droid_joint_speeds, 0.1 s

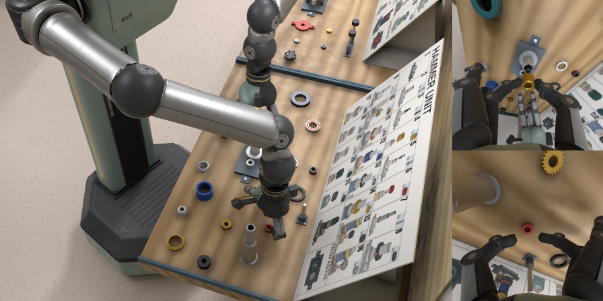R joints 95 8 -124 62 -63 20 -3, 639 -100 828, -1 0 -100, -87 50 1, 33, tips 0 -26 129, 23 103 129, 0 25 131, -23 103 129. L joints 101 28 -106 119 -66 -5 39, 465 48 913, 14 -17 -98, 77 64 0, 17, tips 0 19 145, 23 -79 145, 0 -16 146, -23 -79 145. Torso joints 719. Camera 1014 -662 1945, -42 46 -78, 74 67 0

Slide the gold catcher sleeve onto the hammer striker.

[0.00, 0.00, 0.00, 0.00, 0.00, 0.00, 0.00, 0.74, 0.000, 0.000, 0.000, 0.000, 0.000, 0.000, 0.000, 0.000, 0.000, 0.000, 0.000, 0.000, -0.06, -0.02, -0.03, -0.04, 0.03, -0.06, -0.03, 0.98, 0.000, 0.000, 0.000, 0.000, 0.000, 0.000, 0.000, 0.000, 0.000, 0.000, 0.000, 0.000, -0.001]
